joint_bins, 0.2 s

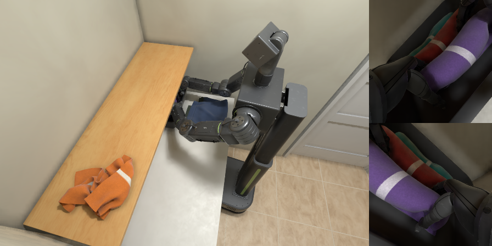R joints 25 13 -6 65 25 -51 -9, 612 -248 33, 1 9 -100, 99 12 2, 81, tips 12 -10 103, 18 89 104, 3 89 106, -11 90 102, -24 88 86. L joints 52 -2 -82 49 20 -46 67, 590 -77 33, 1 -9 -100, -99 14 -2, 81, tips 13 10 103, 18 -88 105, 3 -90 105, -11 -90 102, -24 -87 86. Torso joints 841. Base. Camera 124 687 1134, 23 -54 -81, -93 -36 -3

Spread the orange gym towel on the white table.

126 129 128 136 127 123 131 255 128 128 128 128 128 128 128 128 128 128 128 128 128 128 128 129 132 129 138 127 122 129 255 128 128 128 128 128 128 128 128 128 128 128 128 128 128 128 128 128 128 128
